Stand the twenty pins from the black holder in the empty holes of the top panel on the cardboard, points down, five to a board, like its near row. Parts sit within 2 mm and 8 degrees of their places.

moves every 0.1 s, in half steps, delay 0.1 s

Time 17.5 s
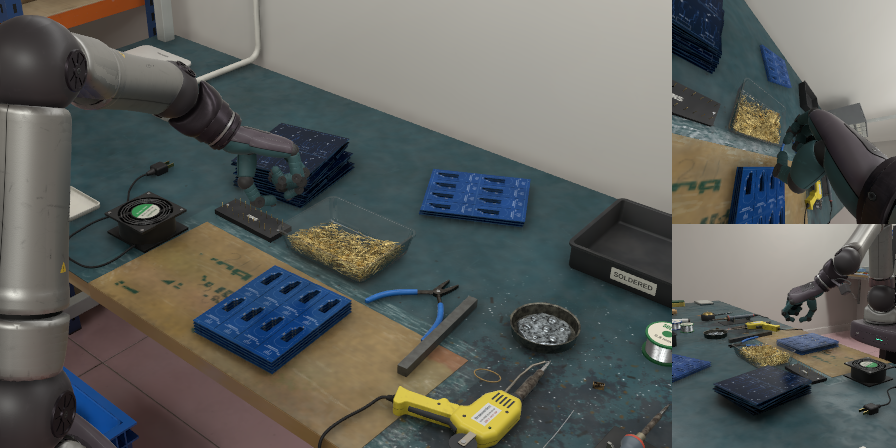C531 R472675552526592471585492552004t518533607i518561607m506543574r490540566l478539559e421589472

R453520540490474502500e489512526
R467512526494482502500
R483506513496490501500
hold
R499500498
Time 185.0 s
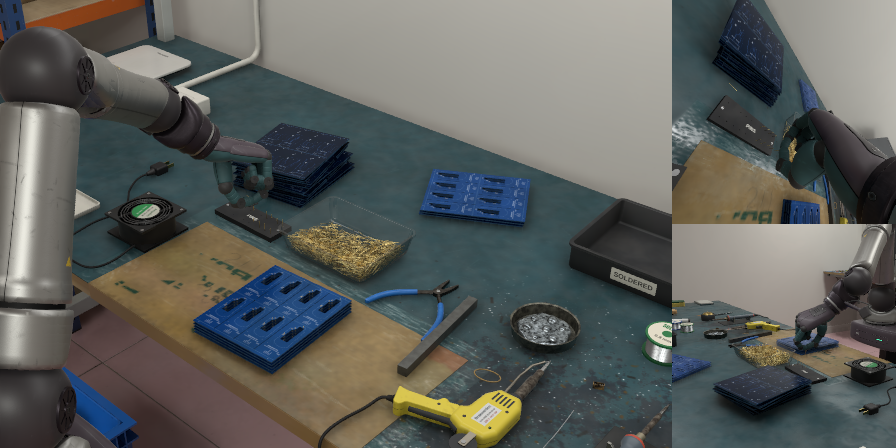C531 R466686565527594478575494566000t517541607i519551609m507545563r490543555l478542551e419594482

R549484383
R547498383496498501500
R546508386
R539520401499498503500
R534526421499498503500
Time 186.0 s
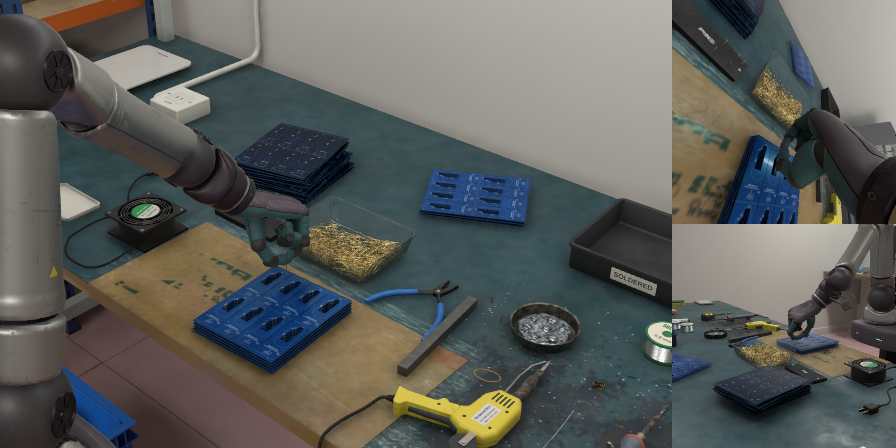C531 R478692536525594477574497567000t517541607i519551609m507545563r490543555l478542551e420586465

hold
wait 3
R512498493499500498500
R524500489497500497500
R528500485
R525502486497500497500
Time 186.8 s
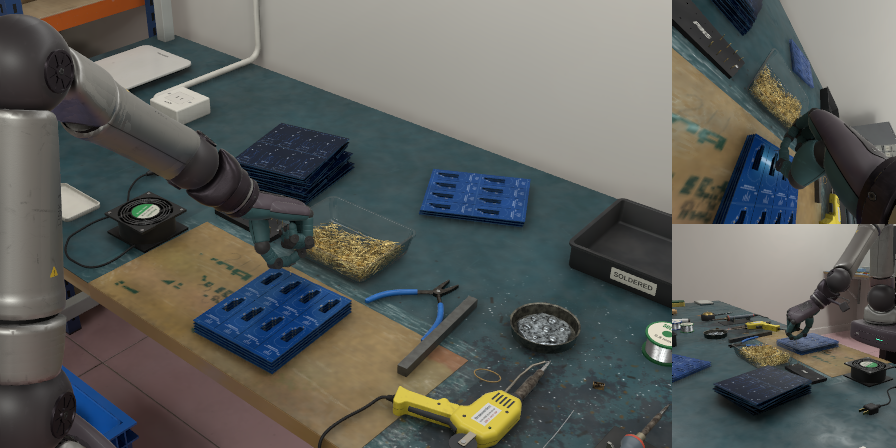C531 R481692535526593475574497567000t517541607i519551609m507545563r490543555l478542551e420586465

R517502489
R510504492
hold
R503502497
R501504497
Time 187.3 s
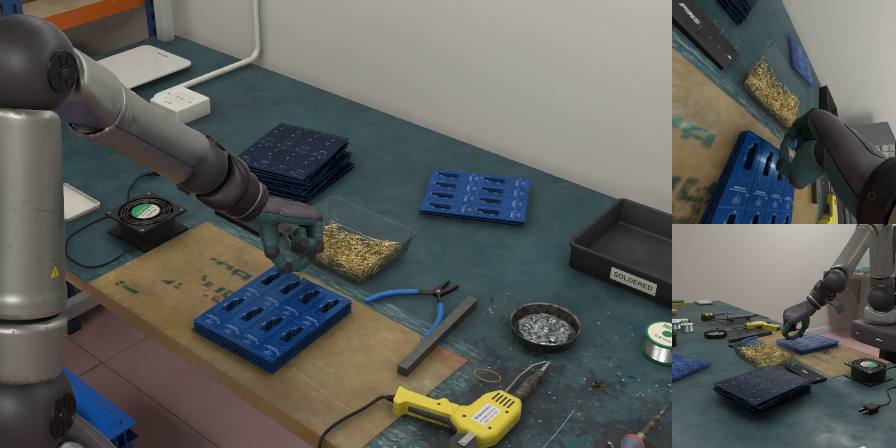C531 R483693533527593475574497567000t517541607i519551609m507545563r490543555l478542551e421586466

hold
R499502498
hold
hold
hold
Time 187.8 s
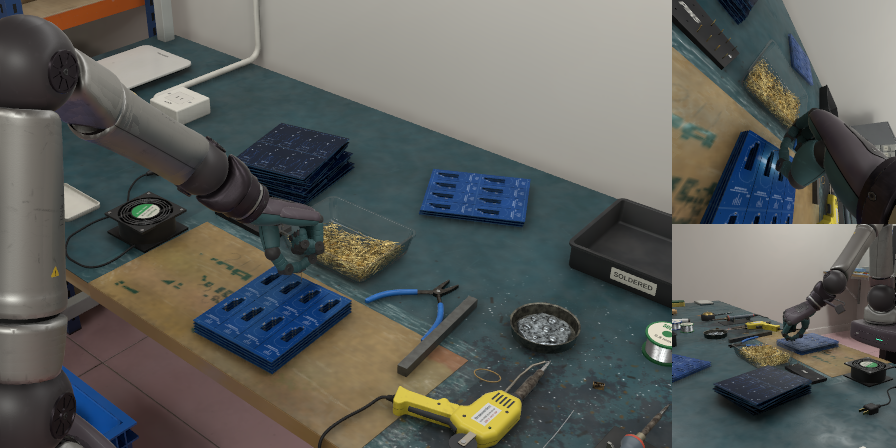C531 R483693533527593475574497567000t517541607i519551609m507545563r490543555l478542551e421586466

hold
R499498498
R499496498
hold
hold
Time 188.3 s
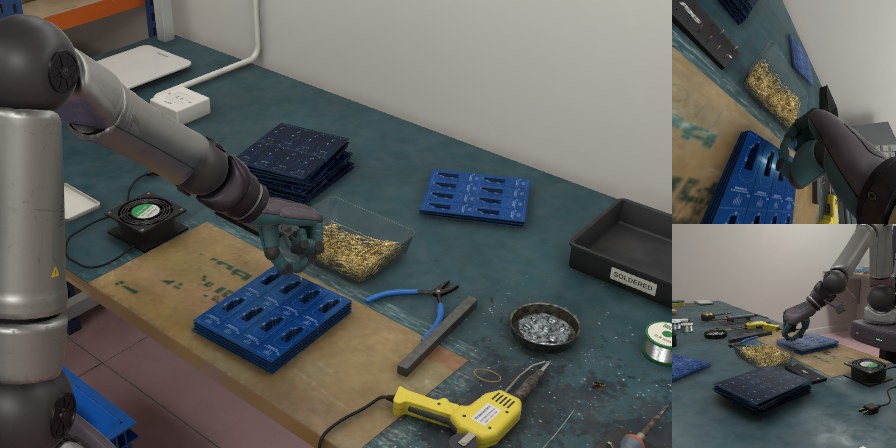C531 R483693533527593475574497567000t517541607i519551609m507545563r490543555l478542551e421586466

R501500497
R501502497
hold
R499500496
hold
hold
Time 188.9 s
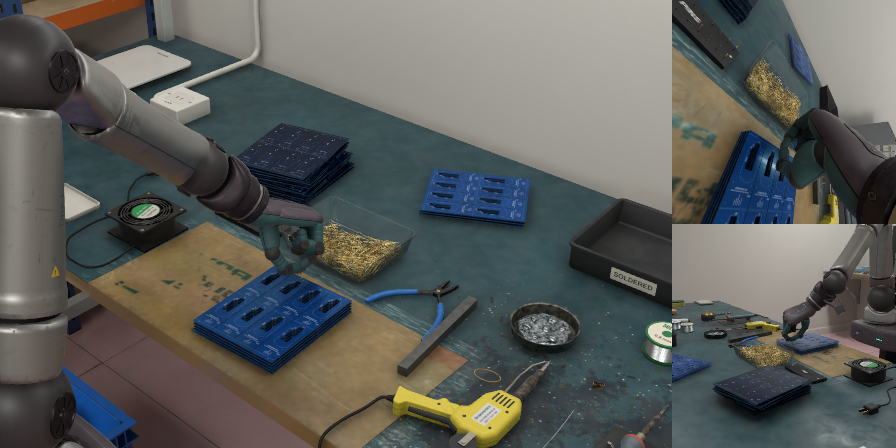C531 R483693533527593475574497567000t517541607i519551609m507545563r490543555l478542551e421586466

hold
hold
hold
R501500497
R499504498
R499506498
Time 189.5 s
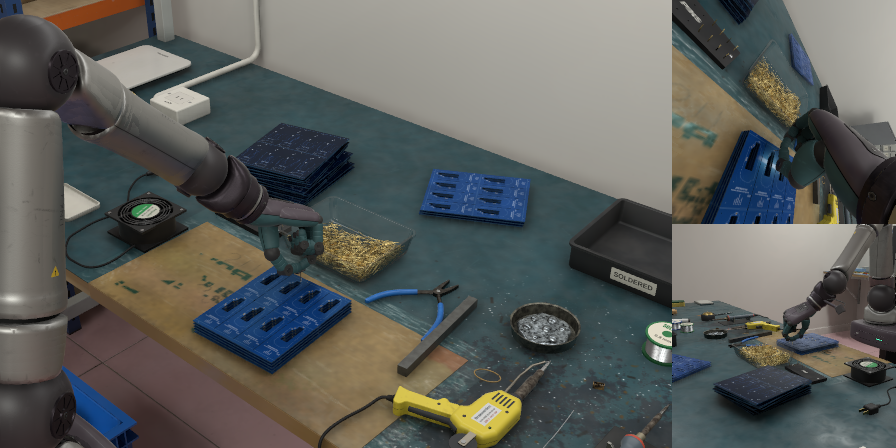C531 R483694533527593475574497567000t517541607i519551609m507545563r490543555l478542551e421586466

R499506498
hold
hold
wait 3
Rt502512492i503488491
R501500497t500499500i500499500
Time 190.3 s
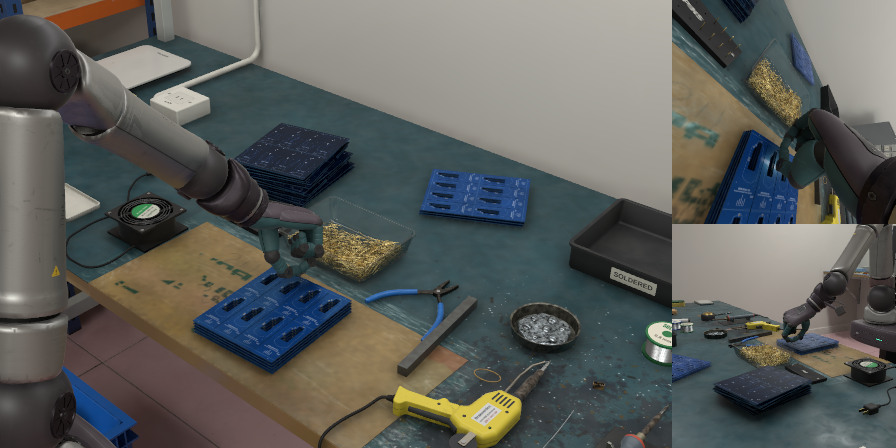C531 R483695533527593475574497567000t517541607i519551609m507545563r490543555l478542551e421587467

Rt500498500i500502501
Rt500495500i499504501
Rt500491501i499511500m500500502r500499502l500499501
Rt500494500i499509499m500499506r501496503l501497503
Rt500497499m500498508r500499505l500499504
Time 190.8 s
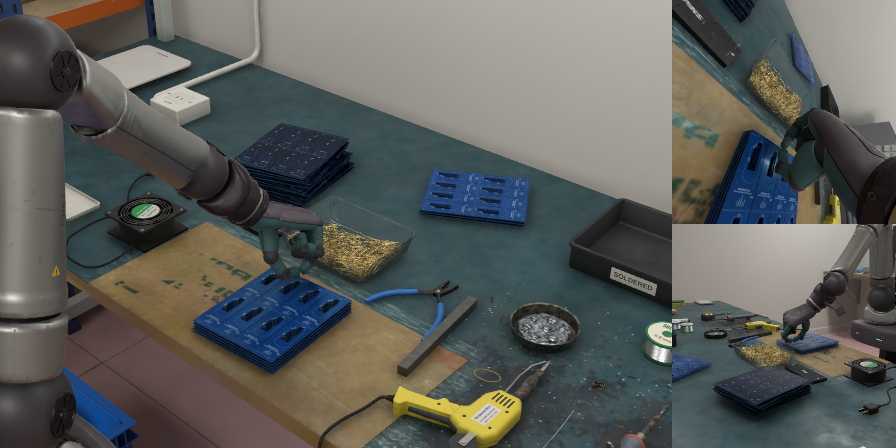C531 R483695533527593475574497567004t517533608i518560609m507545565r490541557l478541552e421587467

Ri500501499m500498508r500499504l501499503
Rm500500505r500500507l501499506
Rm500500503r500499505
R499496498r500500504
R499490498
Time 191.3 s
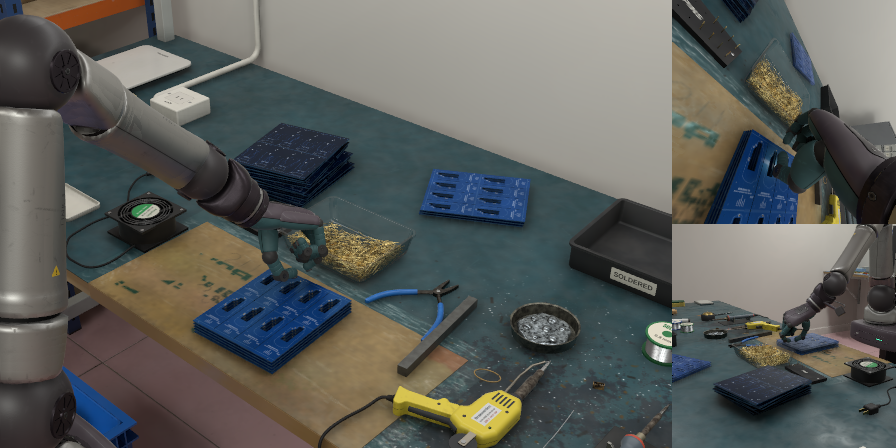C531 R483695533527593475574497567005t517533606i518561608m507543573r490540565l479539559e421587467

R498482501m499500501
R498474505
R493468520
R485464540
R478464564502500499500
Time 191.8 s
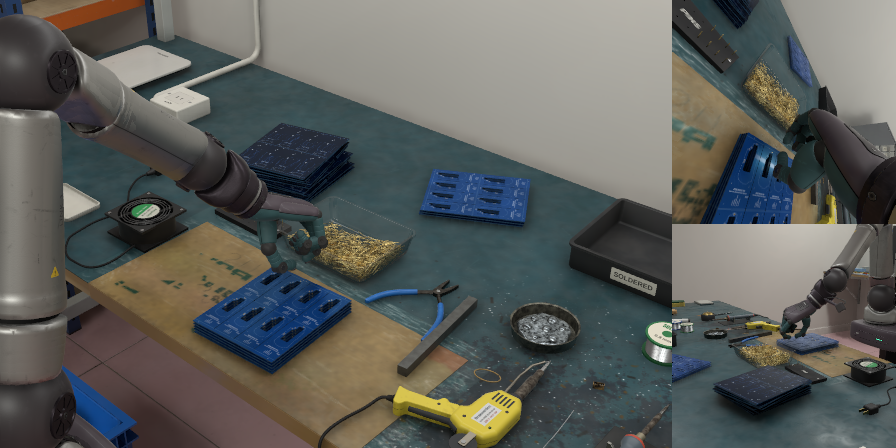C531 R482690535527593475574497567004t517533606i518561608m506543574r490540566l479539559e421586466

R471468586e508514533
R467474598504502499500
R464482606
R463492609504502500500
R463500609504502500500
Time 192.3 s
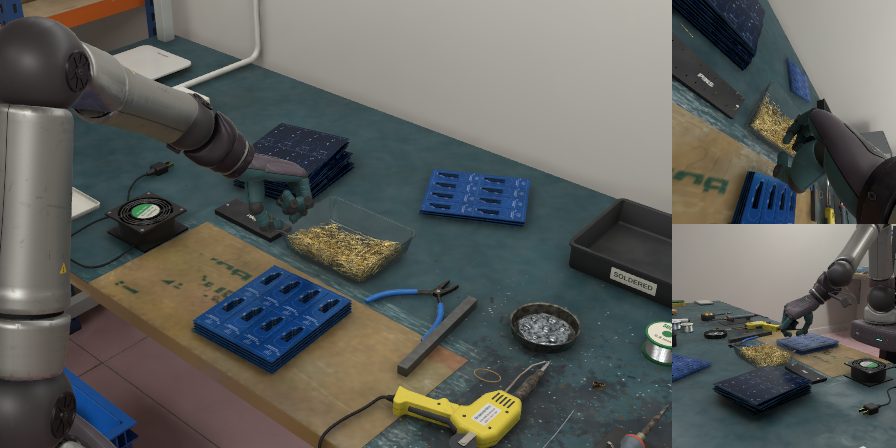C531 R476685556528593476575495567004t517533606i518561608m506543574r490540566l479539559e422591476

R464514606
R464526602504502499500
R468540589
R476548567504502499500
R486548542
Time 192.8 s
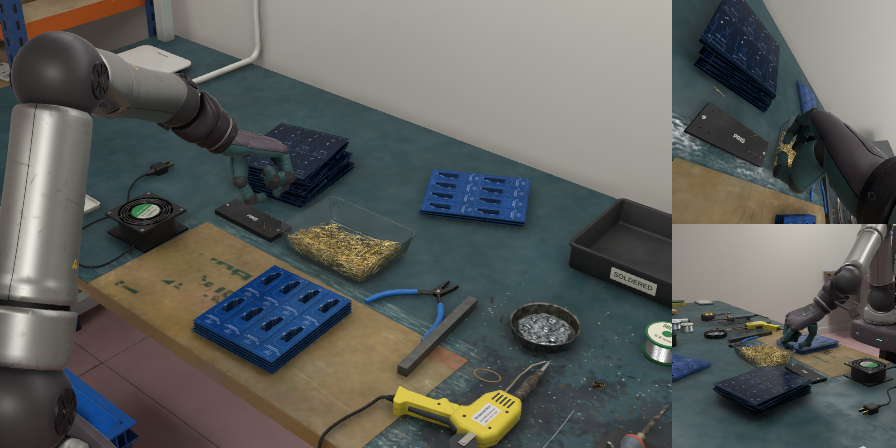C531 R468690578527593477575494565004t517533606i518561608m506543574r490540566l479539559e421602493

R495540519
R498530505
R500522500
R499514498
hold
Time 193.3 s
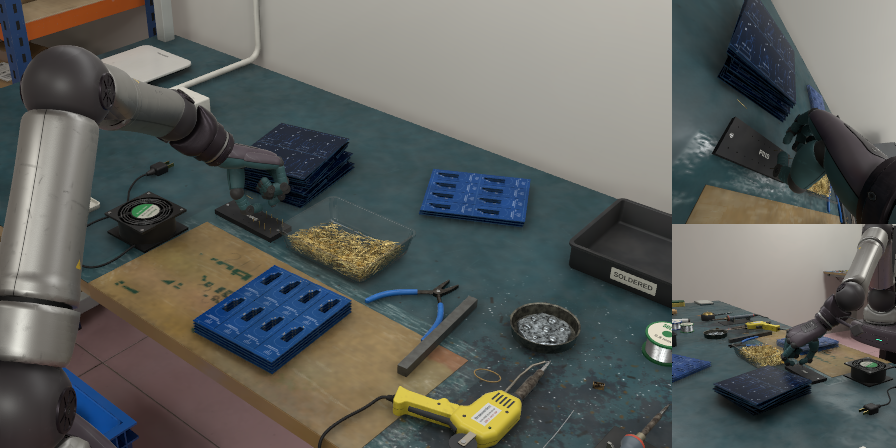C531 R467698582528594478576493565004t517533606i518561608m506543574r490540566l479539559e420606497

hold
hold
hold
R501498497
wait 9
R499500498
hold
hold
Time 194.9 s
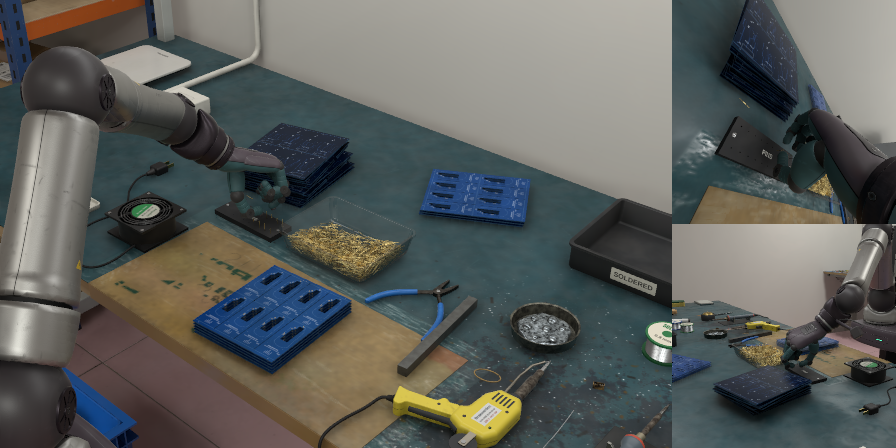C531 R467699582527594478576493565004t517533606i518561608m506543574r490540566l479539559e420606497

hold
hold
hold
hold
R500498496
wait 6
R499498498t500505500i500495500
hold
Ri500494500
Ri501494499
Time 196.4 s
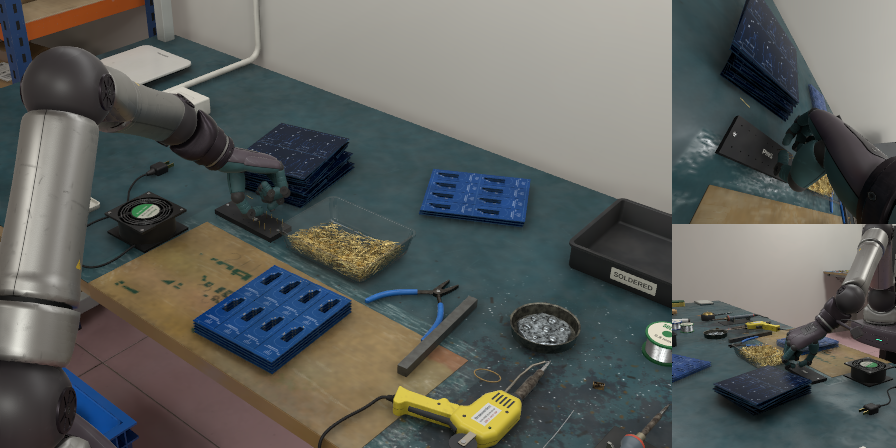C531 R466699582527594478576493565000t517537606i518557609m506543574r490540566l479539559e420606497

Ri501494499
Rt500501500
Rt500502500
Rt500504500
Rt500504500
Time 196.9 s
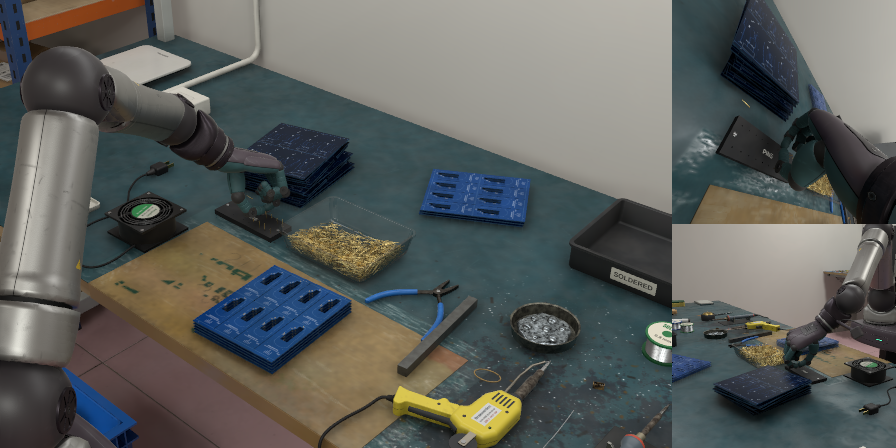C531 R466699582527594478576493565000t517539607i519552608m506543574r490540566l479539559e420606497

Rt500502499i500498499
Rt502509494i502490494m500500498r500500498l500501499
Rt503517487i504483487m501500497r500500497l501500497
Rt504521484i505480483m501500497
Rm500500497r500500497l501500497
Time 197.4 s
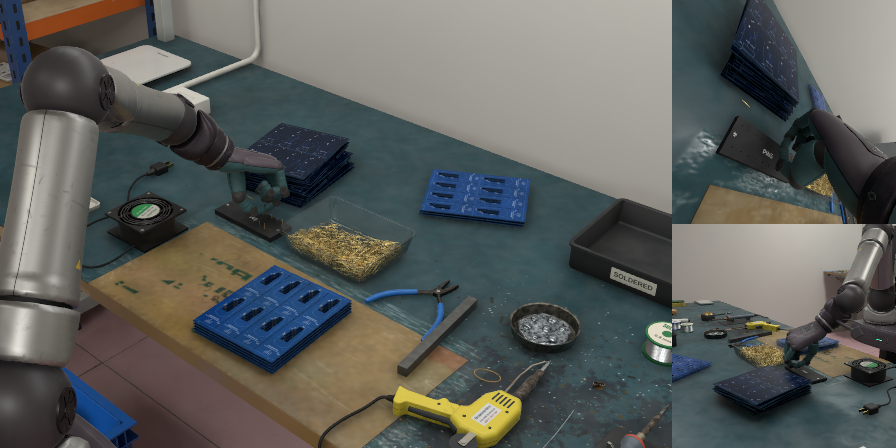C531 R466699582527594478576493565000t517540606i519552608m506543572r490540564l479539557e420606497

R501496497i505479483m500500497r500500497
R501492497m500500497l500500498
R499490498m500500497r500500497l500500498
R499492498
Rt504522483m500500497r500501497l500501498
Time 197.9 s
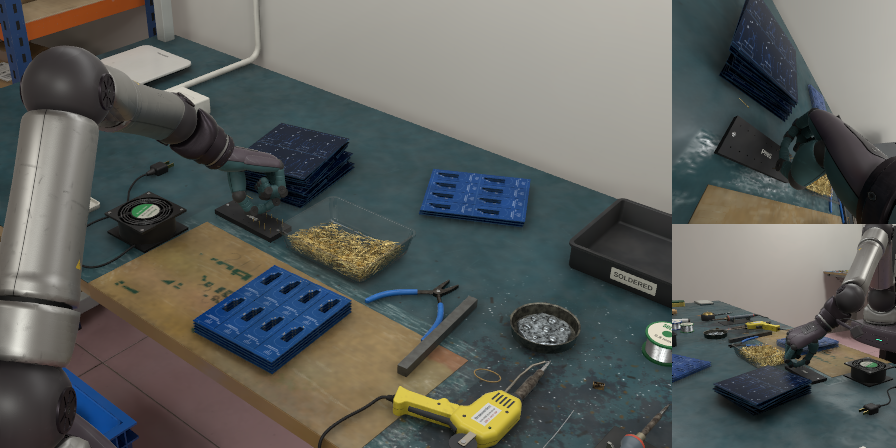C531 R467698582527594478576493565000t517540607i519551608m507543567r490540560l479539554e420606497

hold
hold
Rm500501498r499501499l500501499
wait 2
R501492497m500501499r500501499l500501499
R501486497
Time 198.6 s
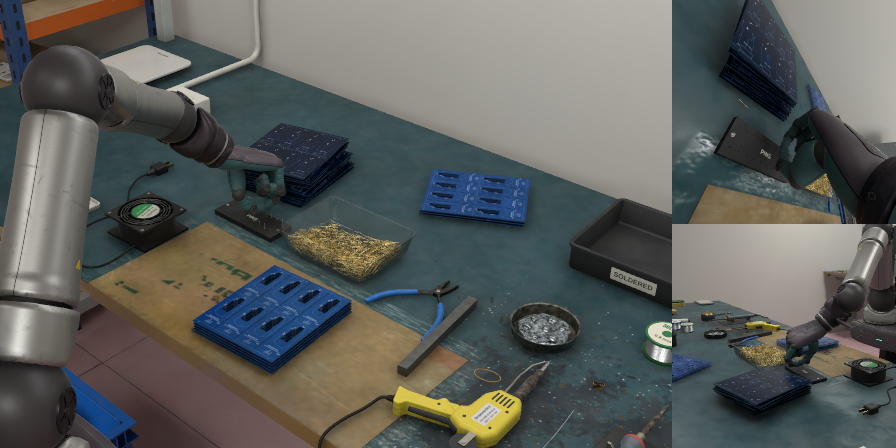C531 R466697582527594478576493565000t517540607i519551608m507544563r490542557l478541551e420606497

R502474493
R503466486
R506456466501500502500
R513452444499498503500
R521454415
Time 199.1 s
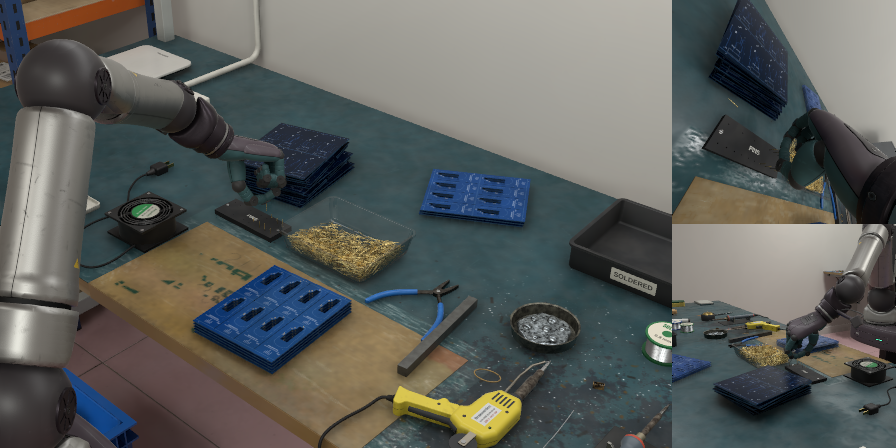C531 R468689576527594478575494565000t517540607i519551608m507545563r490542556l478542551e421601491

R526462394
R531476379498498501500
R531486374
R530500373497498503500
R530508377
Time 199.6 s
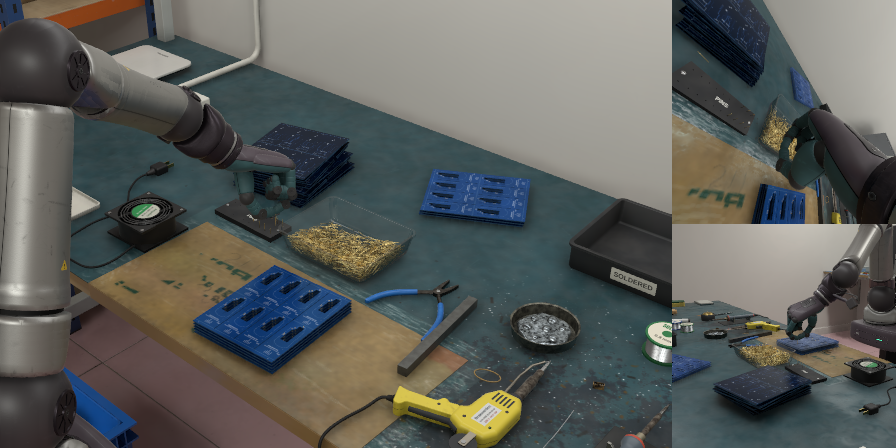C531 R474685553527594478575495566000t517540607i519551608m507545563r490542556l478542551e420589472

R526520394497498503500
R519526416
R513530444
R507526467
R503518486
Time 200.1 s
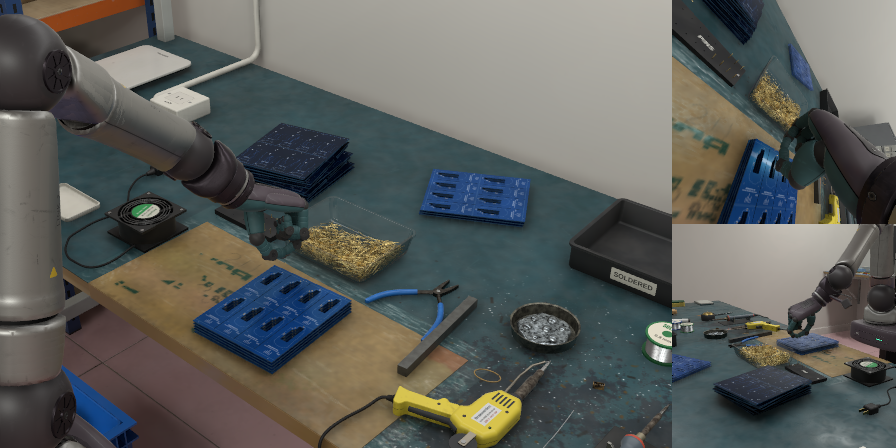C531 R478691536525594477574497567000t517540607i519551608m507545563r490542556l478542551e420585464

R500508494
hold
hold
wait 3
R506498493493500498500
R508500488486500497500
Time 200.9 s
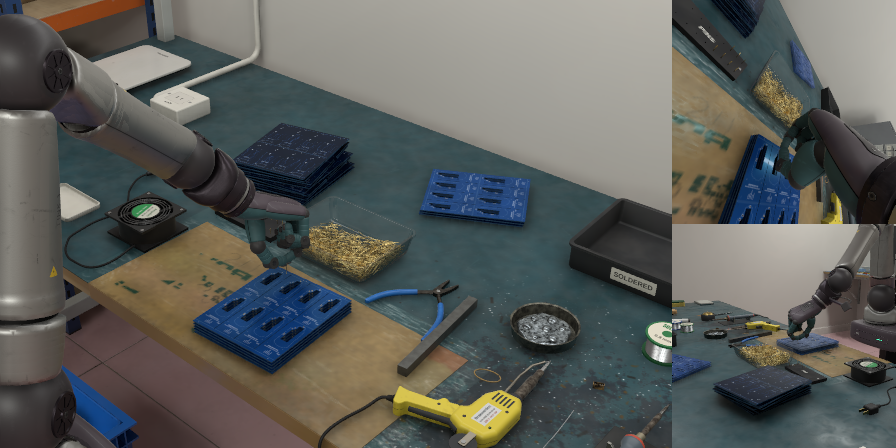C531 R478692535526594476574497567000t517540607i519551608m507545563r490542556l478542551e420586465

R512502487483500496500
R509504486485500495500
R508504488490500495500
hold
R503502497
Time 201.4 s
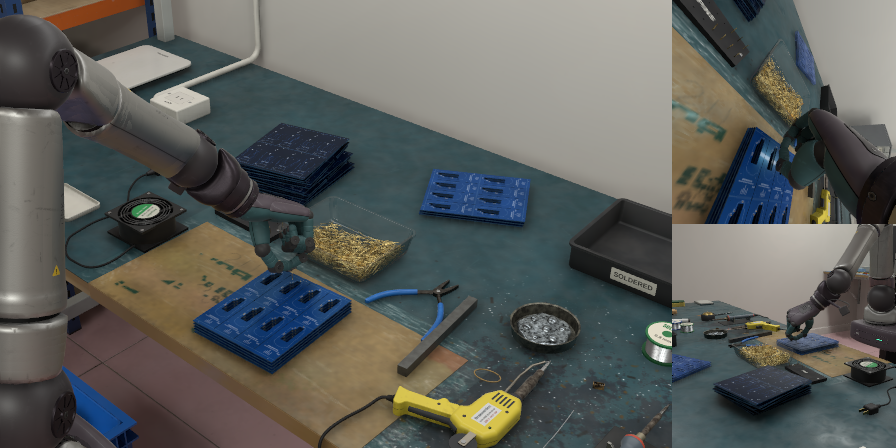C531 R480693533528590467574501567000t517540607i519551608m507545563r490542556l478542551e420587467

R501502497
R499504498
R499504498
hold
hold
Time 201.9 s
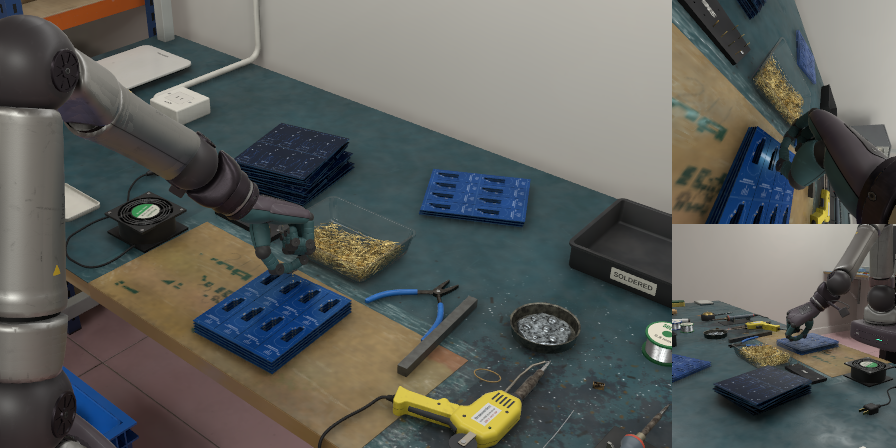C531 R480694533529590467574501567000t517540607i519551608m507545563r490542556l478542551e420587468

hold
hold
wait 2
R501500497
Re507498497
hold
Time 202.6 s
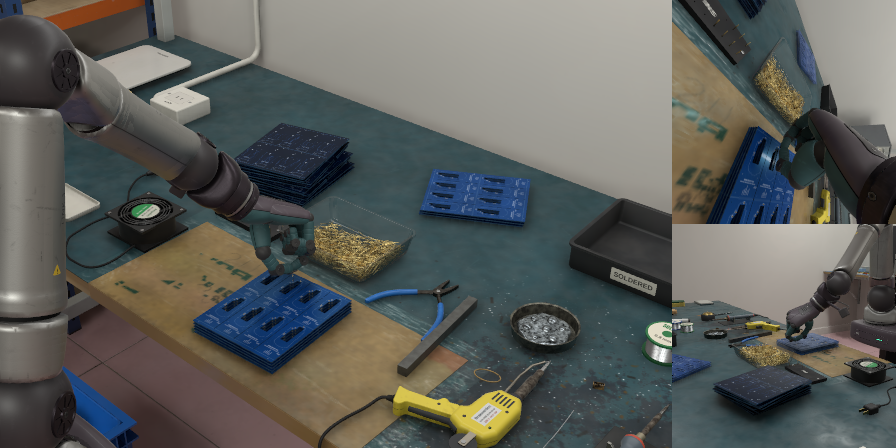C531 R480694533529590467574501567000t517540607i519551608m507545563r490542556l478542551e421587468

hold
hold
hold
hold
R500502496
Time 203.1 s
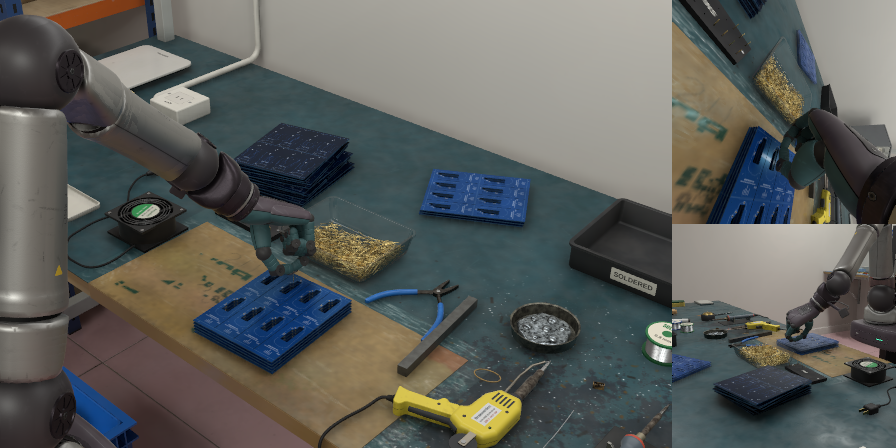C531 R480694533528590467574501567000t517540607i519551608m507545563r490542556l478542551e421587468

R500504496
R501506497
hold
hold
hold
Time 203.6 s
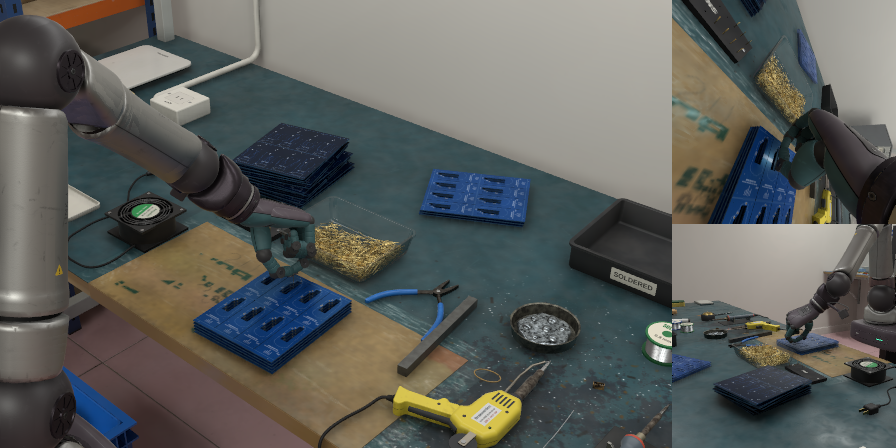C531 R480695533528590467574501567000t517540607i519551608m507545563r490542556l478542551e422587469

hold
hold
hold
hold
hold
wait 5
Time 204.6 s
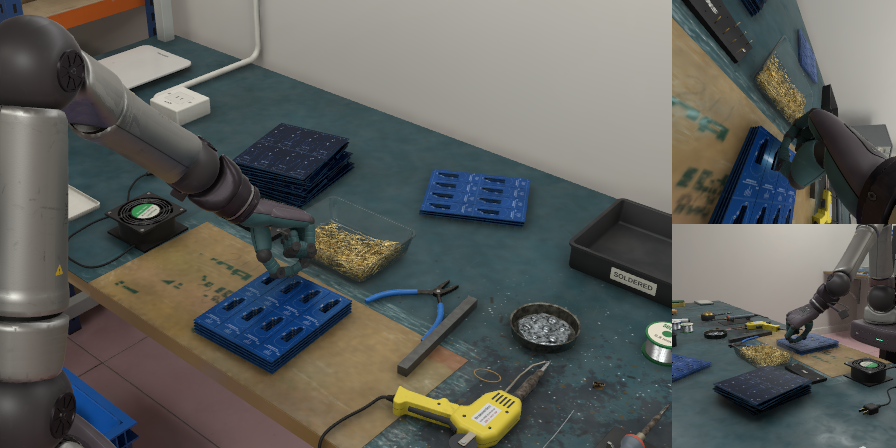C531 R480695533529590467574501567000t517540607i519551608m507545563r490542556l478542551e422587469

hold
hold
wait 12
Rt502516489i503484488
R499500496t501505497i501495497
Rt500499500i500501500
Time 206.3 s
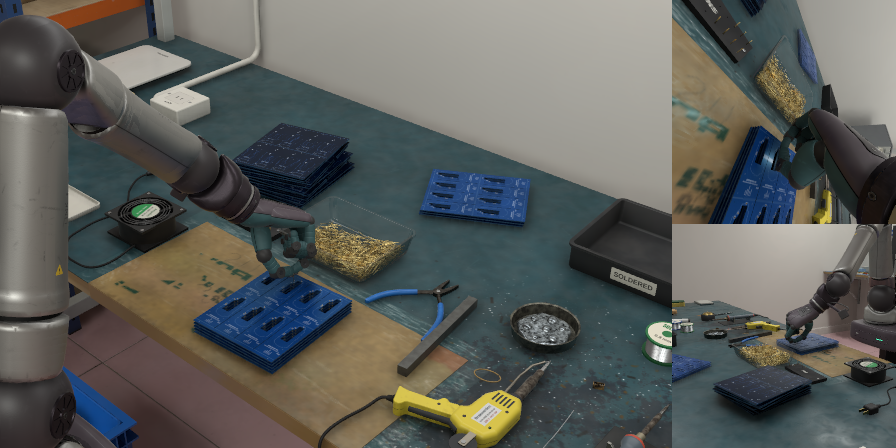C531 R480695533529590467574501567000t517540607i519551608m507545563r490542556l478542551e422587469

Rt500496500i499503500
Rt500491500i499510500m500499502r500499502l500499501
Rt500494500m500499506r500500504l500499504
Rm500498507r500499503l500499503
Rm500499507r500499506l501499505
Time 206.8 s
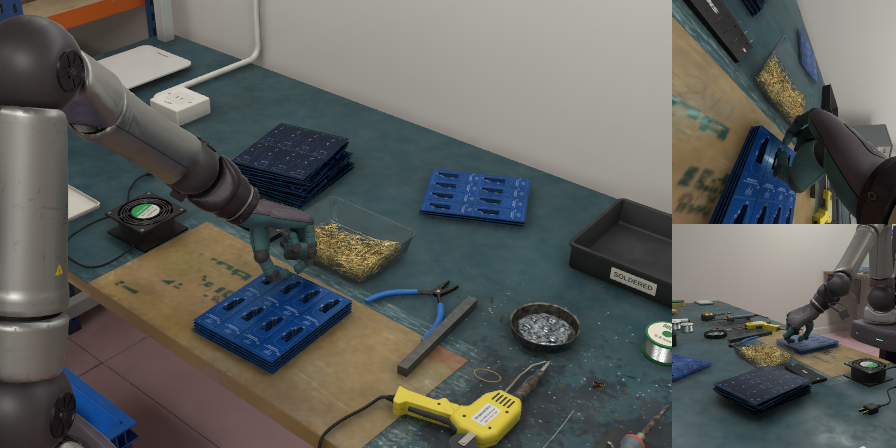C531 R480695533529590467574501567004t517533607i518561608m507544568r490542559l478541554e421587469

Rm500500506
Rr500499505l500500503
Rr500500502l500500502
R501494497r500500502
R500486500r500500501
R498474505l501500501
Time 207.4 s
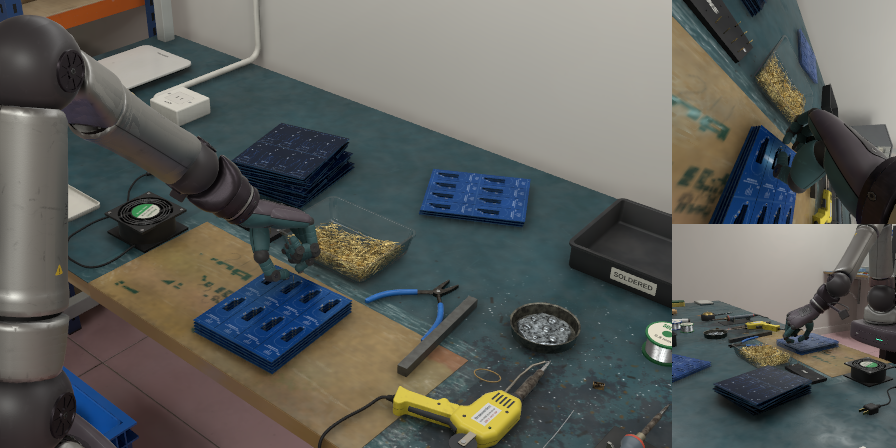C531 R480695533529590467574501567005t517533607i518561608m507544574r490540566l478540558e421587468

R493466516503500501500
R484460536504500500500l501499501
R474460559506500500500
R463464587508502499500
R455472605509502501500
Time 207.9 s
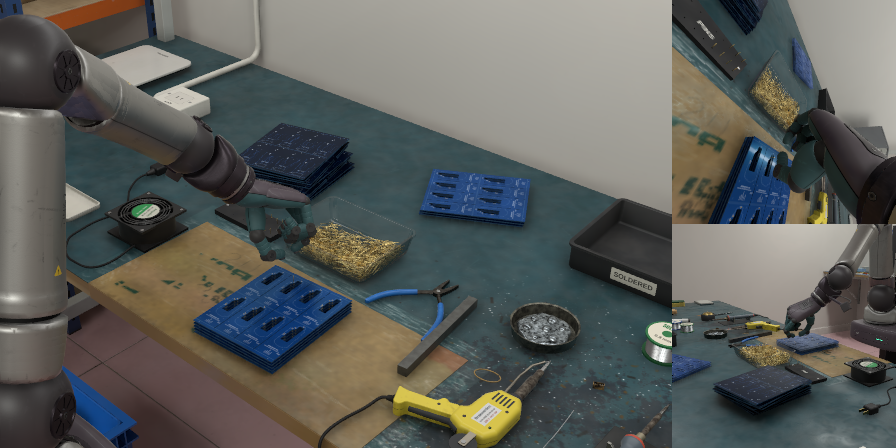C531 R477687540528591469574500567005t517533607i518561608m507544574r490540566l479539560e421587469

R450484616509502501500
R449496618509502501500
R450512616509502501500
R454528608509502501500
R463544587509502501500
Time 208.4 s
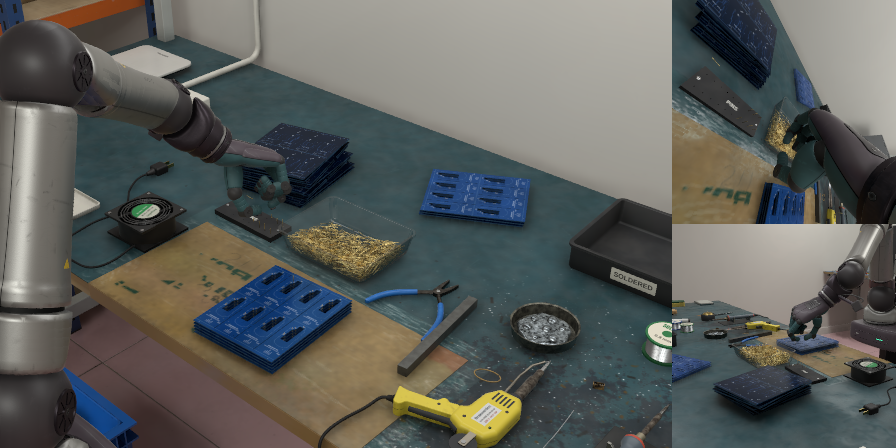C531 R466686566527593474575496566005t517533607i518561608m507544574r490540566l479539560e420595484

R474554559508502499500
R486548531
R494538513504500500500
R499526503
R500520500
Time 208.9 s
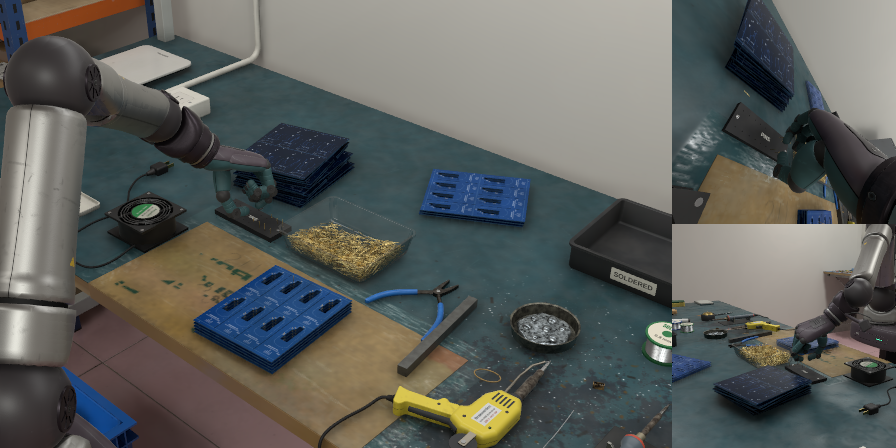C531 R462696577527594478576494565005t517533607i518561608m507544574r490540566l479539560e418602493

hold
hold
hold
hold
hold
R501498497
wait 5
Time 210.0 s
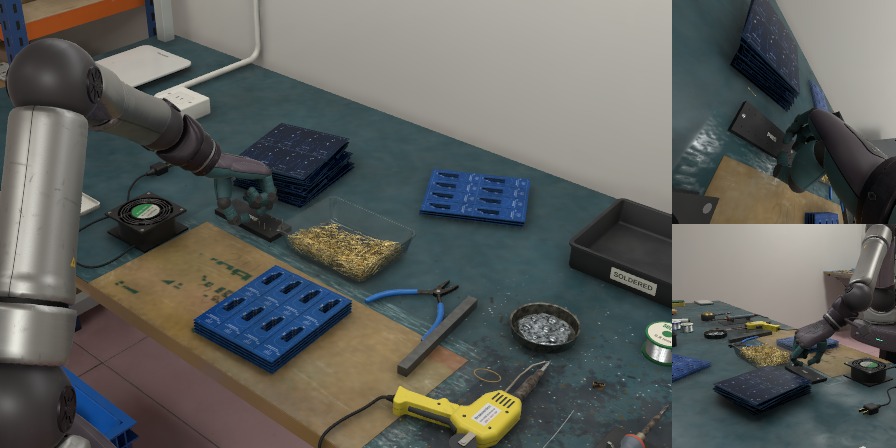C531 R462698577527594478576493565005t517533607i518561608m507544574r490540566l479539560e418603494

hold
R501500497
hold
hold
hold
hold
hold
R499498498
hold
hold
hold
R499498498
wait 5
Rt500505500i500494500
hold
Ri500494499
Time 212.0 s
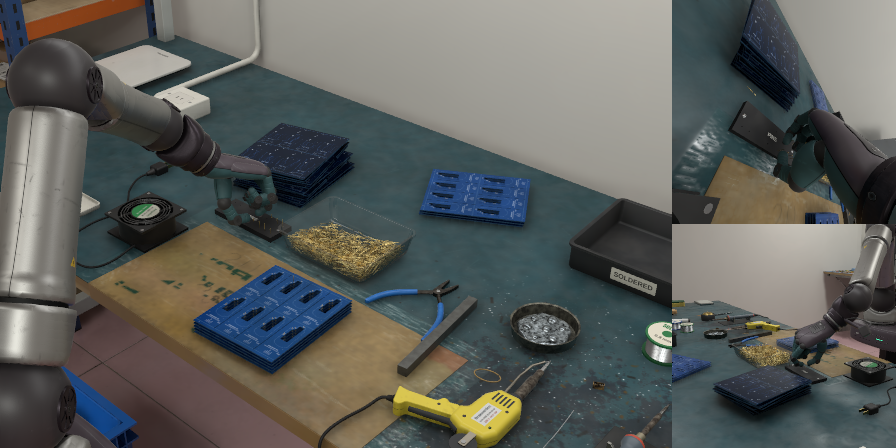C531 R462699577527594478576493565000t517536607i518557609m507544574r490540566l479539560e418603494

Ri501494499
hold
Rt500501500
Rt500504500
hold
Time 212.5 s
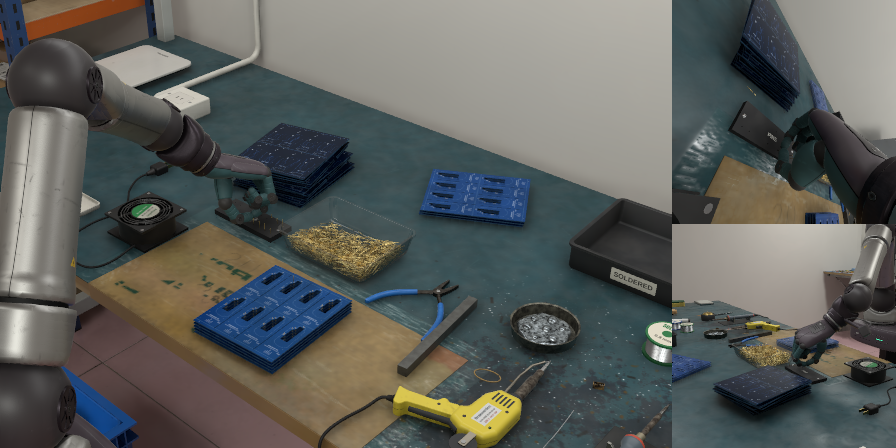C531 R462699577527594478576493565000t517539607i519552608m507544574r490540566l479539560e418603494

Rt500500499
Rt502508495i502491495m500500499r500500499l500500499
Rt503516488i504484488m500500497r500500497l500500497
Rt504522484i505480484
Rm500500497r500500497l501500497
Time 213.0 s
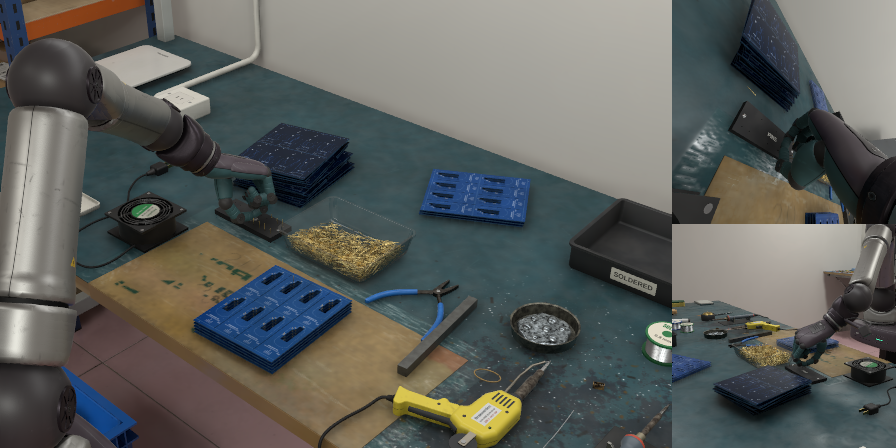C531 R462699577527594478576493565000t517540607i519551608m507544571r490540564l479539557e418603494

Rm500500497r500500497l501501497
R499496498t504522483i505480483m500500497
R499492498m500500497r500500497l500500498
R499490498m500500497r500500497l500500498
hold
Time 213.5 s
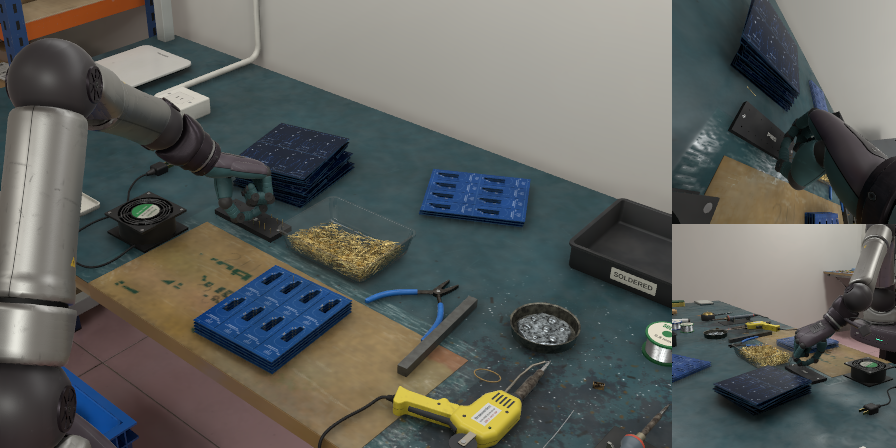C531 R462698577527594478576493565000t517540607i519551608m507544567r490540559l479540554e418603494

Rm500500497r500501498l500501498
hold
R501498497
Rm500501498r499501499l500501499
hold
hold
